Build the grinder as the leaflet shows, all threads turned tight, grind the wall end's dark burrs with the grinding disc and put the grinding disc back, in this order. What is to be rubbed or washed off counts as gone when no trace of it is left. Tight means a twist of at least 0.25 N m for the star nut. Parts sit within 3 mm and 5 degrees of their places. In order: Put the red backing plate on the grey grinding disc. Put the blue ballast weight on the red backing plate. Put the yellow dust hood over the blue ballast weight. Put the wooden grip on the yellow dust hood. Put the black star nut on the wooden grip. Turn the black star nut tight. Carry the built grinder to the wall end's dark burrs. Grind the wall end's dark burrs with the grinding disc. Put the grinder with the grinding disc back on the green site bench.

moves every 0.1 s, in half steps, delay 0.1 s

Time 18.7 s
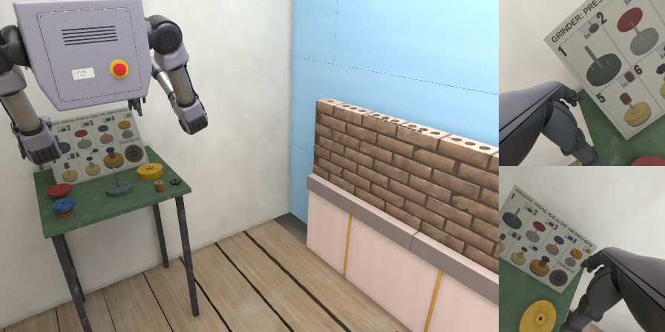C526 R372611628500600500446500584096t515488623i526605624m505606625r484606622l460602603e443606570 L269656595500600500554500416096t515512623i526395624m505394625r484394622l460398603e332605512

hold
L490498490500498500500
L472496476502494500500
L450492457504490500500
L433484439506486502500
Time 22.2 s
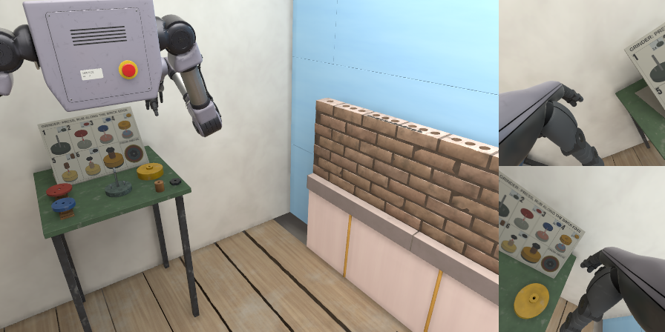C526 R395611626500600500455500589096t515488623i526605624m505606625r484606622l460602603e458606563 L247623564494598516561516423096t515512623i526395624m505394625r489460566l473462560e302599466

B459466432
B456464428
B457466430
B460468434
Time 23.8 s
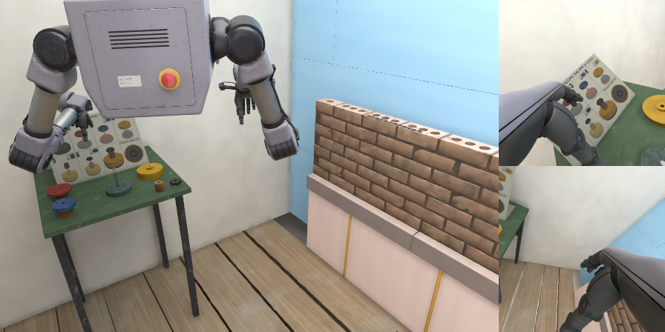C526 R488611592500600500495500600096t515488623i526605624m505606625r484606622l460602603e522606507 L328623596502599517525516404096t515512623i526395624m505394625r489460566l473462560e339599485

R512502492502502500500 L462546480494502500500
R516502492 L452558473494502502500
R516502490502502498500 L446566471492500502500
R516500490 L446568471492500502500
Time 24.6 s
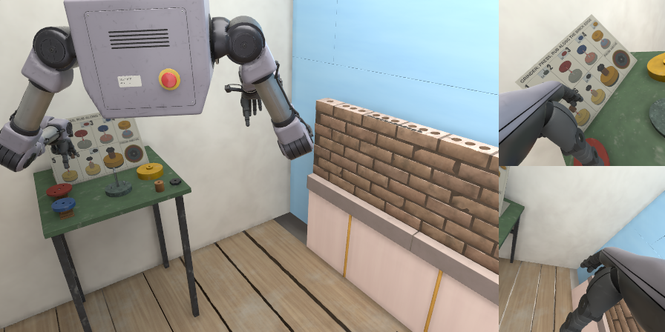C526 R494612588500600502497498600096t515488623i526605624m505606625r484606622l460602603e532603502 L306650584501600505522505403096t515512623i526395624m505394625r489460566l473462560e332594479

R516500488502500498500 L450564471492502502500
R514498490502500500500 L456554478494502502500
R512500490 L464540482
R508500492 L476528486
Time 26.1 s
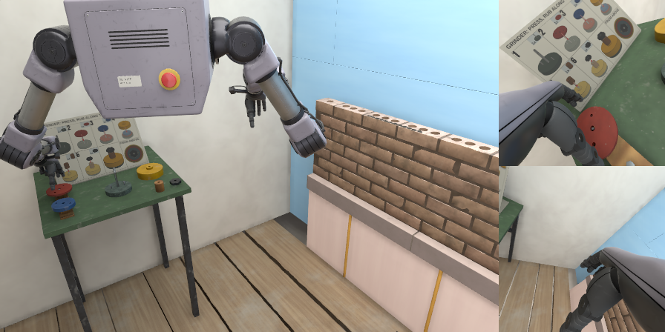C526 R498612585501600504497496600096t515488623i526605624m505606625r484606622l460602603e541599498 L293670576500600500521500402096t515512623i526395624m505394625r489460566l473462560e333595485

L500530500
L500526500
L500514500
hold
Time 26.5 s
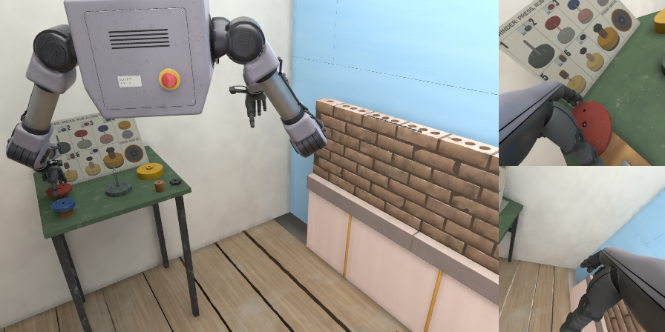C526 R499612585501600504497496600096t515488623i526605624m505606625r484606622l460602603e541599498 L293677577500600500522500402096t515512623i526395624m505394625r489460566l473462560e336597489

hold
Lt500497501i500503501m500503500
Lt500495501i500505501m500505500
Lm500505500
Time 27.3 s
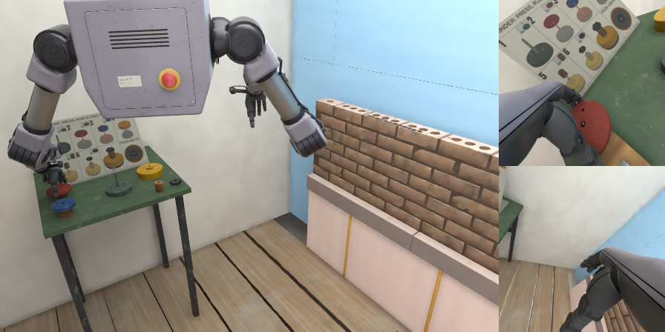C526 R499612585501600504497496600096t515488623i526605624m505606625r484606622l460602603e541599498 L293678576500600500522500402096t515509624i526398625m505398625r489460566l473462560e337597489

Lt501469503i499515503m500514501r500500497l500500497
L500492500500502500500t501471503i499515503r500500497
L500476500500506500500r500500497l500500498
L512462502500514500500m500515500r500500497l500500498
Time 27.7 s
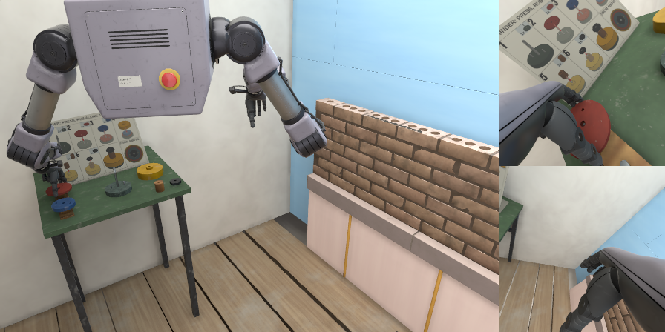C526 R499612585501600504497496600096t515488623i526605624m505606625r484606622l460602603e541599498 L293675576500600500519500402093t514506625i526398626m505398625r489460562l473462556e335596488

L536454506500524500500r500500497l500500498
L562454511500532500500
L580458515500536498500t502472503r500499497l500499498
L588460517500536498500
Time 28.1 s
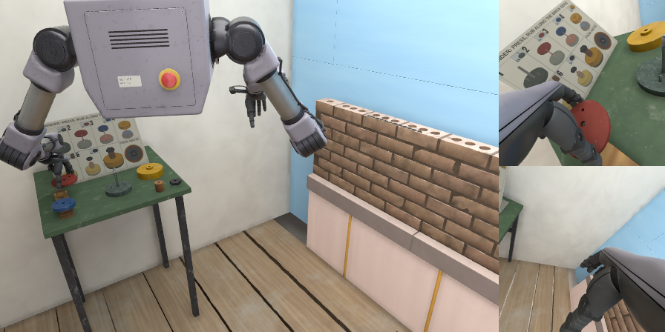C526 R499612585501600504497496600096t515488623i526605624m505606625r484606622l460602603e541599498 L305666578500600500497500400093t514507625i526399626m505398625r489460558l473462554e333595482

L592460517500538500500
L590462515498538500500t503472503r500499499l500499498
L590462517498536498500
L590468519500536498500
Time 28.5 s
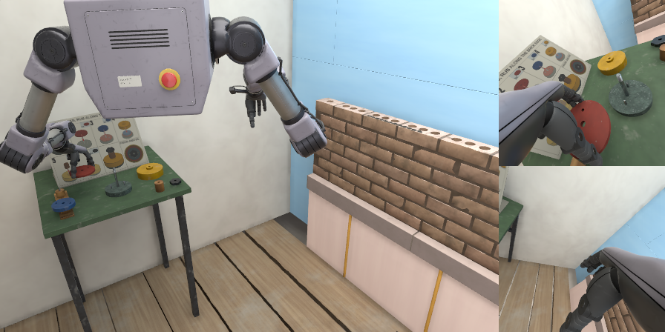C526 R499612585501600504497496600096t515488623i526605624m505606625r484606622l460602603e541599498 L323658582499600500473500404093t515507625i525399626m505398625r488458557l472461552e335597481

L588480517500538498500r500499499l500499499
L586490515500538498500
L582498515500536498500
L570500513500530498500
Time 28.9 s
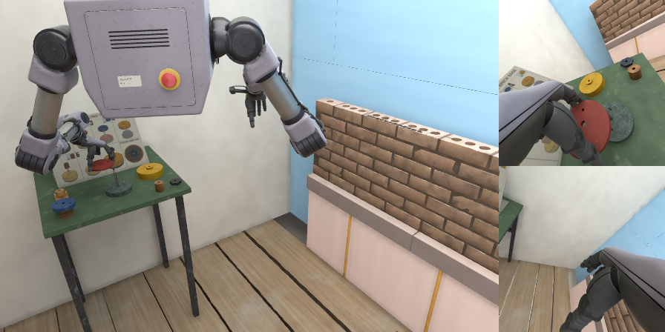C526 R499612585501600504497496600096t515488623i526605624m505606625r484606622l460602603e541599498 L344654586500600500444500417093t515507625i525399626m505398625r488457556l472460551e345602488

L550502511498522498500
L530500506500514500500
L512500502500506500500
L502500500
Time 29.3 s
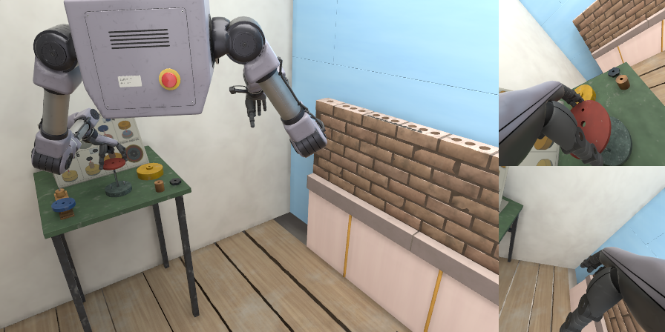C526 R499612585501600504497496600096t515488623i526605624m505606625r484606622l460602603e541599498 L351654587500600500435500424093t515507625i525399626m505398625r488457556l472460551e350604491

hold
hold
hold
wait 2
L498500498
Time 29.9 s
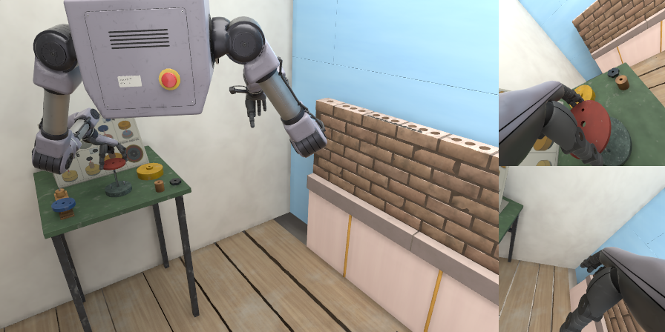C526 R499612585501600504497496600096t515488623i526605624m505606625r484606622l460602603e541599498 L351654587500600500435500424093t515507625i525399626m505398625r488457556l472460551e350604492

hold
L500500500
hold
Lt501472503
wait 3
L500506498498500500500
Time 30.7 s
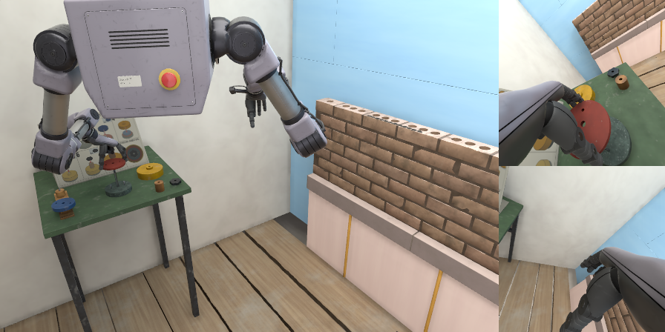C526 R499612585501600504497496600096t515488623i526605624m505606625r484606622l460602603e541599498 L351655587500600500435500424093t515507625i525399626m505398625r488457556l472460551e350604491

L500512494
L500516494
L500516498
L500518502
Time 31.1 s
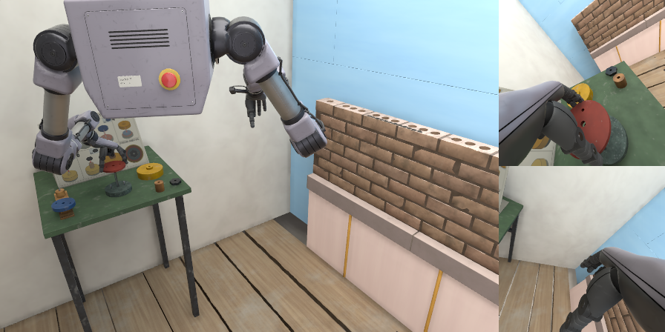C526 R499612585501600504497496600096t515488623i526605624m505606625r484606622l460602603e541599498 L351658586500600499435499424093t515507625i525399626m505398625r488457556l472460551e351605491

L500522502
L500536498
L500550498
L500556500
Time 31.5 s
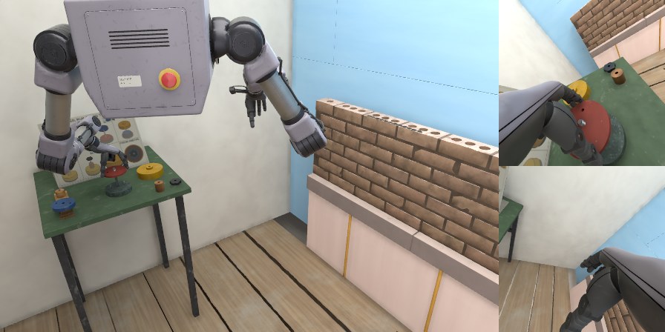C526 R499612585501600504497496600096t515488623i526605624m505606625r484606622l460602603e541599498 L351664586500600499435499424093t515507625i525399626m505398625r488457556l472460551e353605492

L500554500
L500542500500500500500
L500528500
L500522500
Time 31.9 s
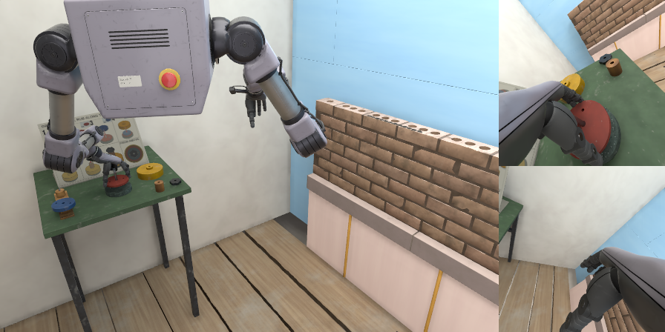C526 R499612585501600504497496600096t515488623i526605624m505606625r484606622l460602603e541599498 L351675586501600499435499424093t515507625i525399626m505398625r488457556l472460551e356606495

L500520500
L500518500
L500516500t501480503i499511502m500511501
L500512500t500493502i500504501m500504501
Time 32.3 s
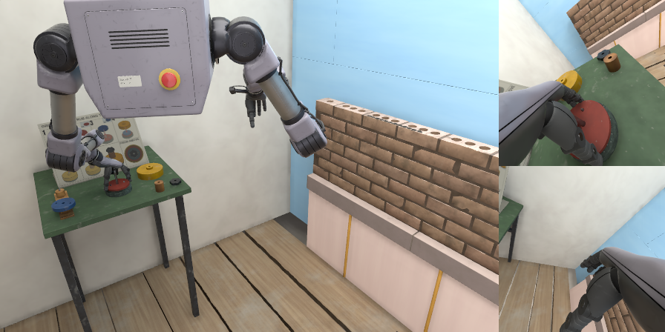C526 R499612585501600504497496600096t515488623i526605624m505606625r484606622l460602603e541599498 L351679586500600499435499424093t515507625i525399626m505398625r488457556l472460551e357606497

Lt500501500i500499500m500499500
hold
Li500499500m500498500
Lt501500500
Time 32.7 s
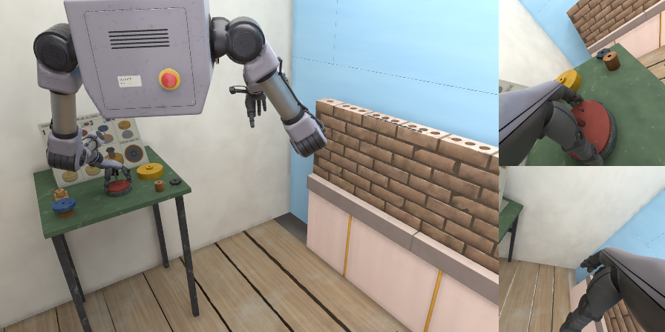C526 R499612585501600504497496600096t515488623i526605624m505606625r484606622l460602603e541599498 L351680586500600499435500424096t515509624i526397625m505397625r488457556l472460551e357606498

Lt500502499i500498499m500497500
Lm500497500
Lm500497500
Li500497499m500499500
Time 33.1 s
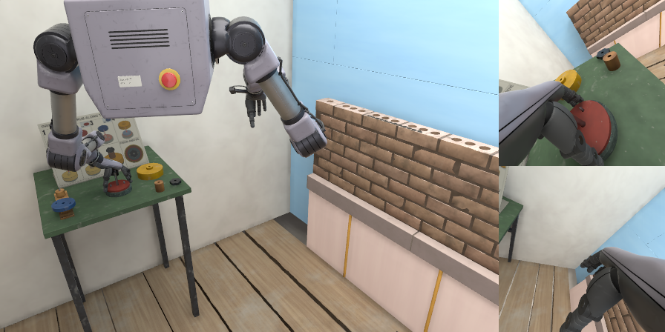C526 R499612585501600504497496600096t515488623i526605624m505606625r484606622l460602603e541599498 L351680586500600499435500424096t515511623i526397625m505393625r488457556l472460551e358606498

hold
Li500496499m500501500
Li500498499
Lr500501503l500501502
Lr500501505l500501504
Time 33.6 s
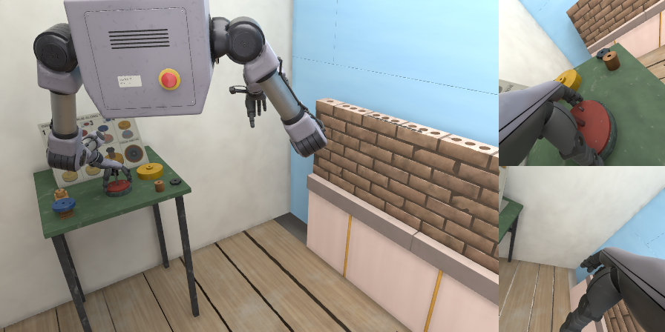C526 R499612585501600504497496600096t515488623i526605624m505606625r484606622l460602603e541599498 L351680586500600499435499424096t515511623i526394624m505394625r488457556l472460551e358606498

Lr500501505l500501504
Lr500501503l500501503
Lr500501502l500501502
Lt500501500r500501503l500501503
Lr500501504l500501503
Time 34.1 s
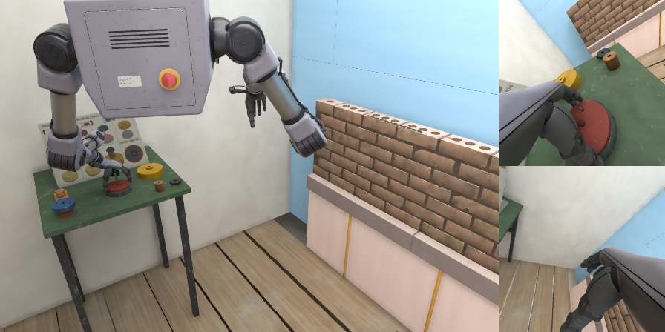C526 R499612585501600504497496600096t515488623i526605624m505606625r484606622l460602603e541599498 L351680586500600499435499424096t515511623i526394624m505394625r489459561l473461555e358606498

Ll500501503
Lr500500502
Lr500500501
hold
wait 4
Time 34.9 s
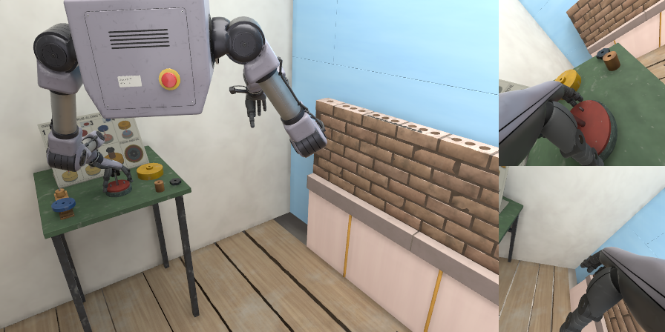C526 R499612585501600504497496600096t515488623i526605624m505606625r484606622l460602603e541599498 L351680586500600499435499424096t515512623i526394624m505394625r489460566l473463559e358606498

L500496500
L500482500
L500466500
L500444500
L498426500
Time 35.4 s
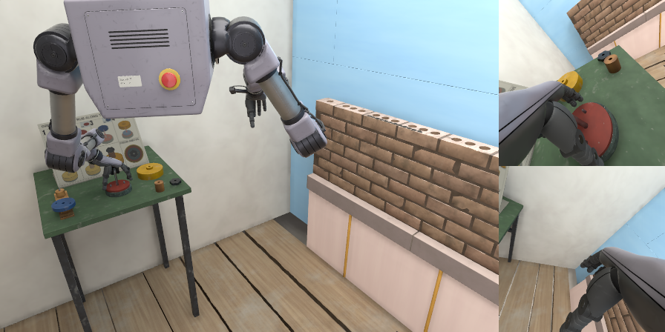C526 R499612585501600504497496600096t515488623i526605624m505606625r484606622l460602603e541599498 L351675586500600499435499424096t515512623i526394624m505394625r489460566l473463559e356606495

L492418494502502500500
L484416486
L464442462
L443472439
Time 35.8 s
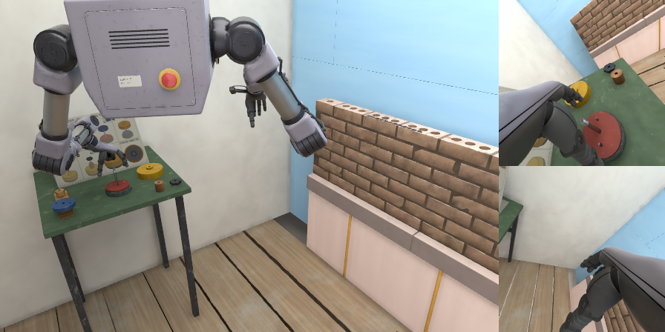C526 R499612585501600504497496600096t515488623i526605624m505606625r484606622l460602603e541599498 L349657584500600501434500424096t515512623i526394624m505394625r489460566l473463559e346603486

L431490425500502498500
L433500427
L433508429500502500500
L433516429
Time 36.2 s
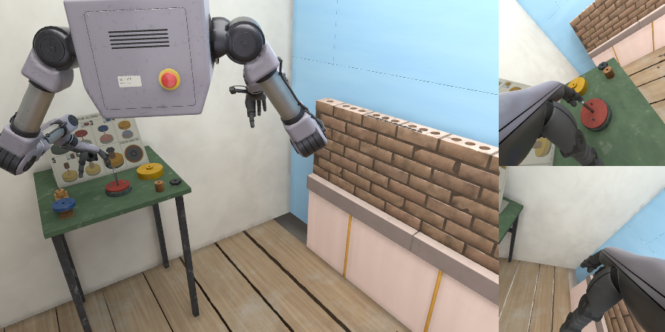C526 R498612585501600504497496600096t515488623i526605624m505606625r484606622l460602603e541599498 L336655570500600500434500425096t515512623i526394624m505394625r489460566l473463559e331593474

L433520431
L433524431
L441524437500502498500
L447526443
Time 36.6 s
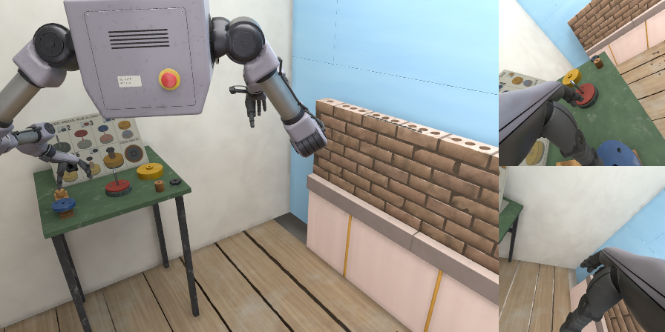C526 R498612585501600504497496600096t515488623i526605624m505606625r484606622l460602603e541599498 L322659554500600500433500425096t515512623i526394624m505394625r489460566l473463559e318579465

L462526462498502500500
L478524474
L492514488
hold
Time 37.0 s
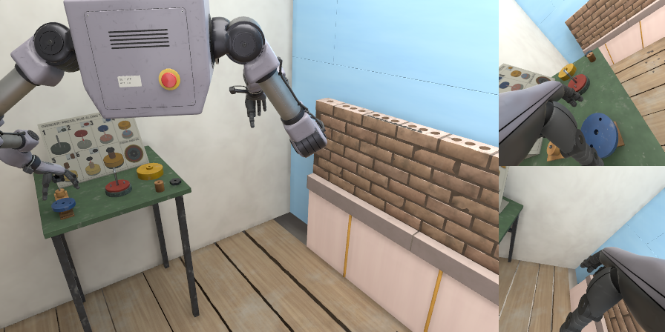C526 R499612585501600504497496600096t515488623i526605624m505606625r484606622l460602603e541599498 L313665545500600500432500426096t515512623i526394624m505394625r489460566l473463559e315574463

hold
hold
L500500500
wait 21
L500516500
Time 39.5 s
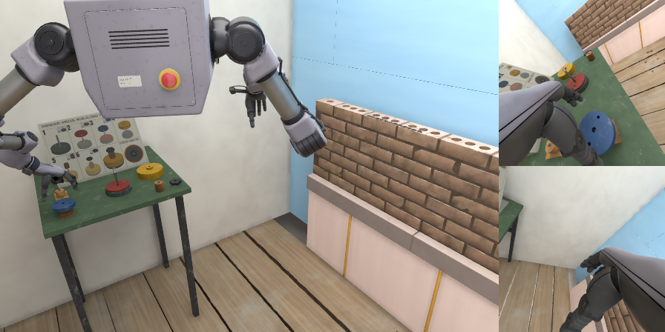C526 R499612585501600504497496600096t515488623i526605624m505606625r484606622l460602603e541599498 L313665545500600500432500426096t515512623i526394624m505394625r489460566l473463559e315574463

L498532500t500498501i500502501m500502500
L500540500t500499501m500501500
L500540500i500501501
L500534500
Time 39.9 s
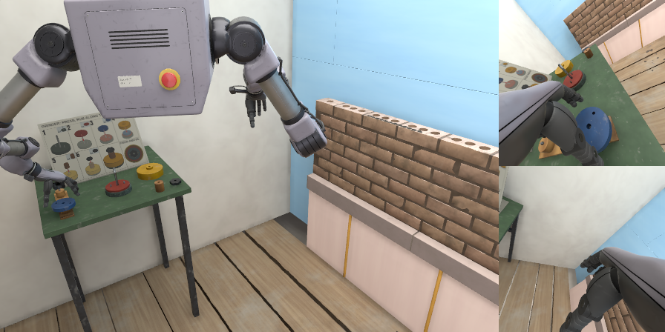C526 R499612585501600504497496600096t515488623i526605624m505606625r484606622l460602603e541599498 L313673544500600500432500427096t515511623i526396625m505395625r489460566l473463559e320582466

L500528500
L500516500
hold
L500500500
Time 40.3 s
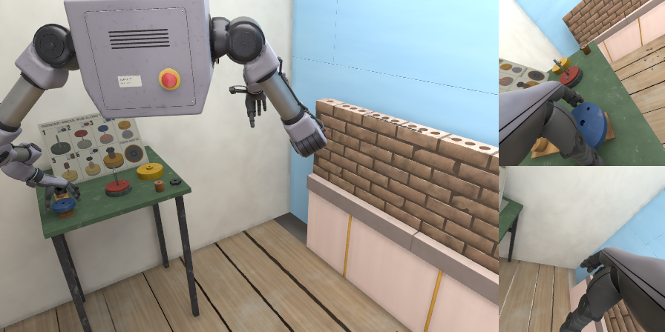C526 R498612585501600504497496600096t515488623i526605624m505606625r484606622l460602603e541599498 L313677544500600500432500427096t515511623i526397625m505395625r489460566l473463559e323585467

Lt500494501i500501500m500502500
Lt500491501i500504500m500505500
Lt500491501i500503500
Lt500494500i500499499m500505500
Lt500494500i501493498m500505500
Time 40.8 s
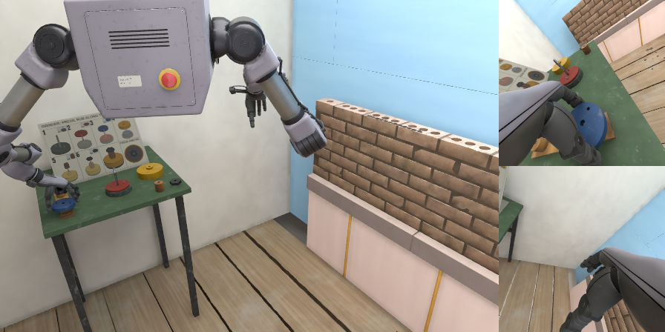C526 R499612585501600504497496600096t515488623i526605624m505606625r484606622l460602603e541599498 L313677545500600500432500426086t515502624i525403627m505400625r489460566l473463559e323585467

Lt500499500m500505500
Lm500505500
Lm500505500
Lm500501500
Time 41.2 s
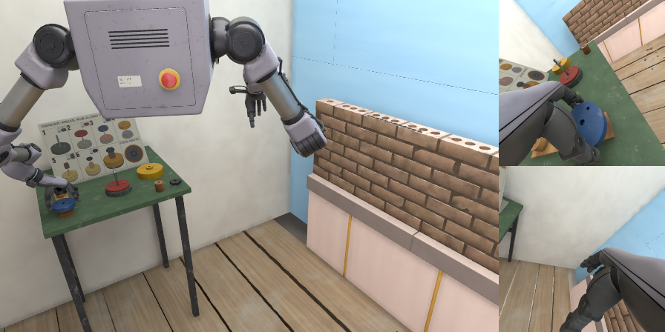C526 R499612585501600504497496600096t515488623i526605624m505606625r484606622l460602603e541599498 L313677544500600500432500426085t515501624i526398626m505404625r489460566l473463559e323585467

Lt501481501i500506502m500507500r500500499l500500499
Lt502463498i499515503m500515499r500500497l500500498
Lt503451492i498522503m500523497l500500497
L500498502m500525497r500500497
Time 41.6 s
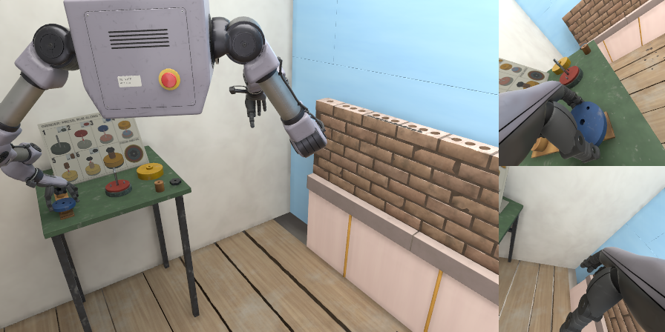C526 R498612585501600504497496600096t515488623i526605624m505606625r484606622l460602603e541599498 L313677544500600500432500426078t515498625i525403627m505406625r489460564l473463558e323585467

L500484500500498500500i499517502r500500497l500500498
L502468504500496500500i499517502l500500498
L512456518502490500500i499516502m500524496r500500497l500500498
L528448534502482500500
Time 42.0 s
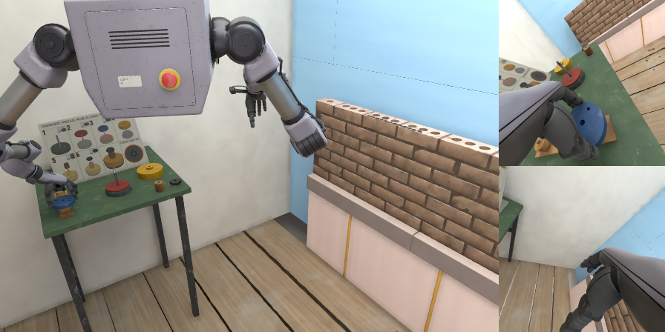C526 R499612585501600504497496600096t515488623i526605624m505606625r484606622l460602603e541599498 L313673545500600500434500425077t514498625i525404627m505406626r489460560l473463555e321583466

L545450549500480500500i499516502r500499497l500499498
L555456561500478500500
L561458569500478500500
L563458569502478500500t505453491i499516502r500499499l500499498
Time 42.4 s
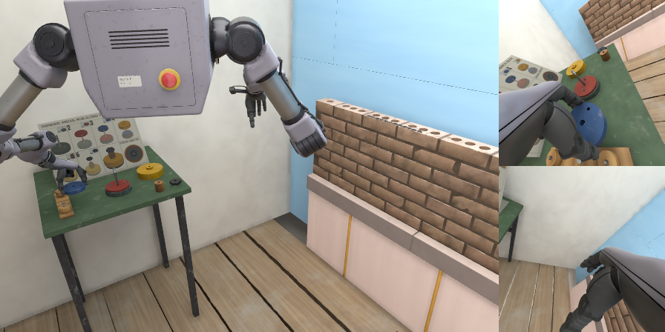C526 R499612585501600504497496600096t515488623i526605624m505606625r484606622l460602603e541599498 L326662558500600499449500414077t514497625i525404627m505406626r488459557l473462553e324586464

L559460567502478500500
L559462565500476500500
L559470565500476500500i499516502r500499499l500499499
L559478565500478500500
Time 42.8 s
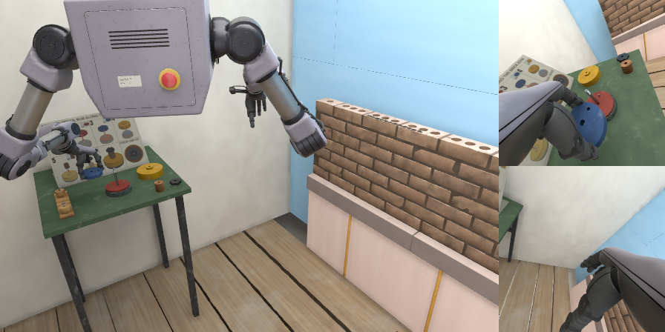C526 R498612585501600504497496600096t515488623i526605624m505606625r484606622l460602603e541599498 L337655571500600500463500407077t514497625i525404627m505406626r488458557l472461551e334595468

L553490559500480500500
L549496557502480500500
L540500542502484502500
L528500530500490502500
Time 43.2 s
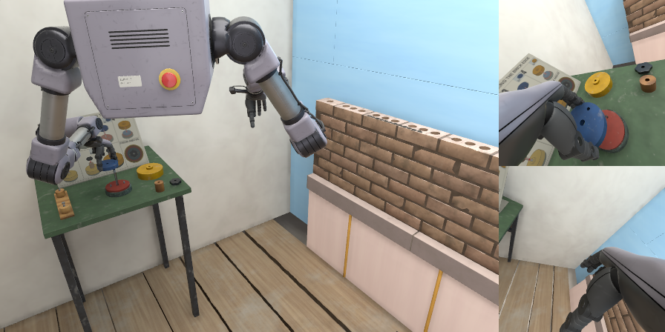C526 R499612585501600504497496600096t515488623i526605624m505606625r484606622l460602603e541599498 L348654584501600500478500402077t514497625i525404627m505406626r488457556l472460551e353606480

L512498514500496500500
L502496504
hold
hold
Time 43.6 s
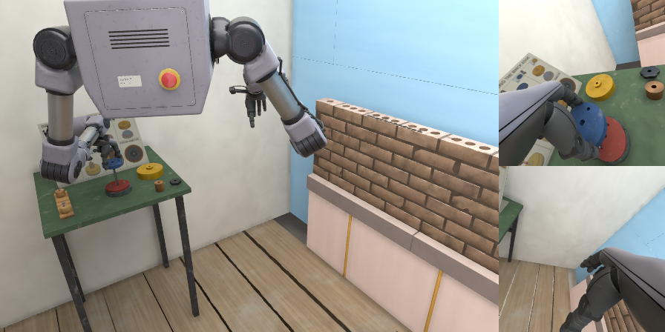C526 R499612585501600504497496600096t515488623i526605624m505606625r484606622l460602603e541599498 L351654586500600500481500402077t514497625i525404627m505406626r488457556l472460551e359609484

Lt506453491i499516502
hold
L498496502
hold
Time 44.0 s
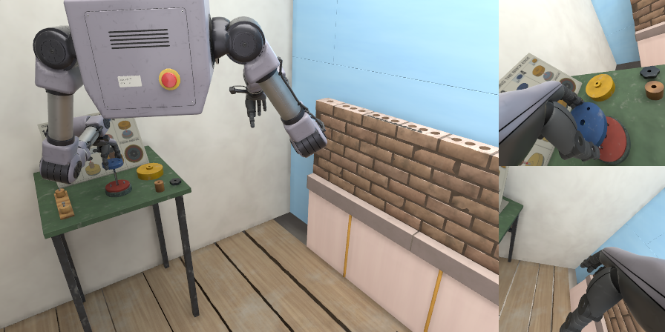C526 R499612585501600504497496600096t515488623i526605624m505606625r484606622l460602603e541599498 L351654586500600500481500402077t515497625i525404627m505406626r488457556l472460551e359609484

hold
hold
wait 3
L500504500500498500500
L502512500500498498500
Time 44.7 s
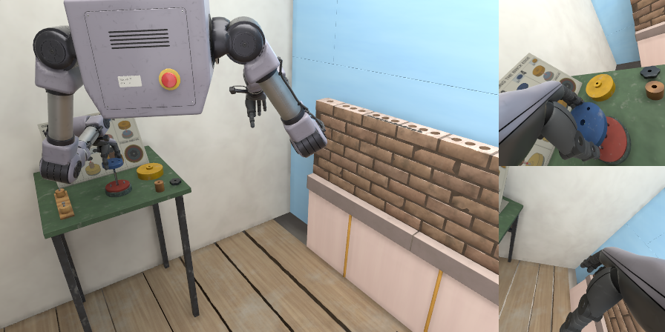C526 R499612585501600504497496600096t515488623i526605624m505606625r484606622l460602603e541599498 L351654587500600500481500402077t515497625i525404627m505406626r488457556l472460551e359609484

L502516498
L500514500
L500516500
L500522502
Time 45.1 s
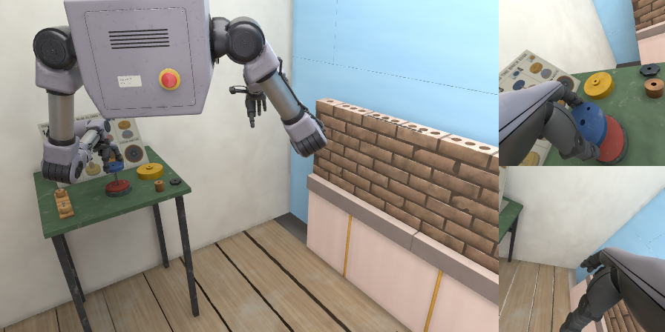C526 R499612585501600504497496600096t515488623i526605624m505606625r484606622l460602603e541599498 L351658586501600500482500402077t515497625i525404627m505406626r488457556l472460551e360609484

L500538502
L500550502
L500554500
L498548500
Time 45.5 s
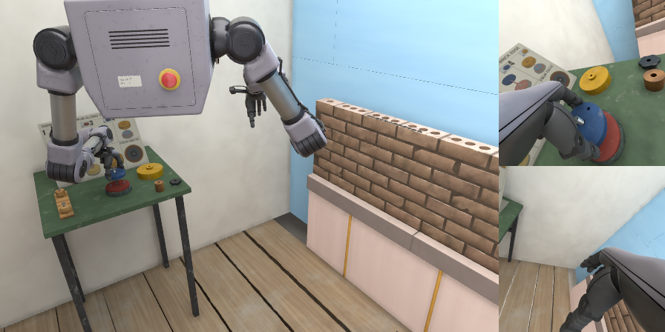C526 R499612585501600504497496600096t515488623i526605624m505606625r484606622l460602603e541599498 L351670586501600500482500402077t515497625i525404627m505406626r488457556l472460551e363610485

L500536500
L500522500
L498516500
L498518500t502464496i500512502m500518498
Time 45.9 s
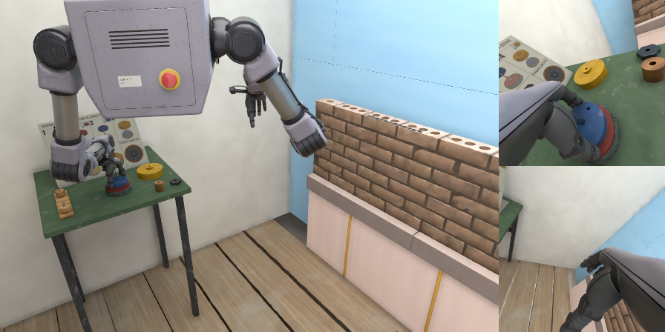C526 R499612585501600504497496600096t515488623i526605624m505606625r484606622l460602603e541599498 L351677586501600500482500402077t515497625i525404627m505406626r488457556l472460551e365610487

L500510502t501488500i500504501m500506500
Lt500501500i500499500m500499500
hold
Li500498499m500499500
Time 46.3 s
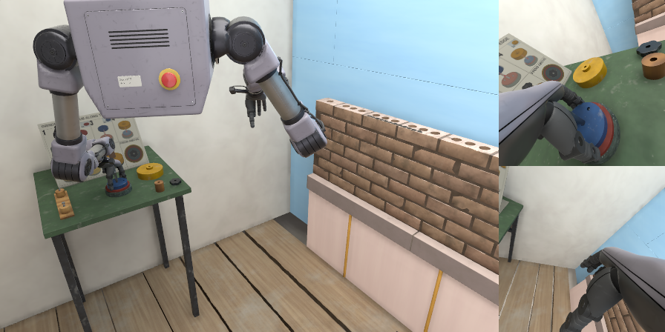C526 R499612585501600504497496600096t515488623i526605624m505606625r484606622l460602603e541599498 L351678587501600500482501402081t515500624i525404627m505405626r488457556l472460551e365610487

Lt500499500m500499500
Lt500502500m500497500
Lt500508500i500496499m500492500r500501503l500501502
Lt500510499i501492498r500502506l501502505
Lt500507499i501489497r500503507l501503506
L500498500t500502500i501493498r500501506l500501505
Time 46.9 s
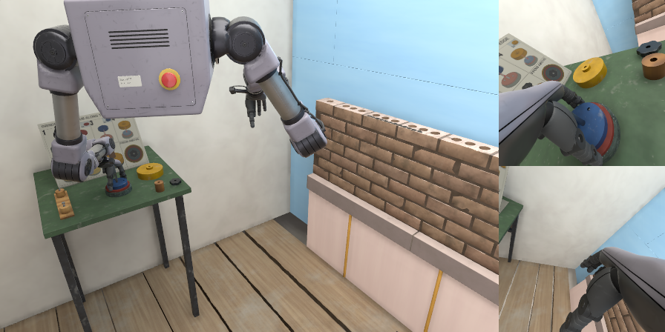C526 R499612585501600504497496600096t515488623i526605624m505606625r484606622l460602603e541599498 L351678587501600500482500402093t515508624i525401627m505398626r488459559l473461553e365610487

L500484500r500500504l500500504
L500466500r500500503
L498446500500502500500l500500502
L500430502500504502500
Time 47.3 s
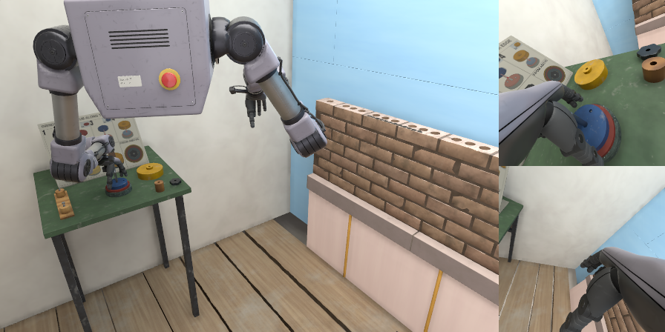C526 R499612585501600504497496600096t515488623i526605624m505606625r484606622l460602603e541599498 L351674586501600500482500402096t515510624i526394624m505397626r489460565l473462558e364610486

L508422512500504502500
L518424526500506500500t500496501i500502501m500501500
L531450550500506500500t500492501i499505501m500505500
L547476571498506500500t500489501i499508501m500508500
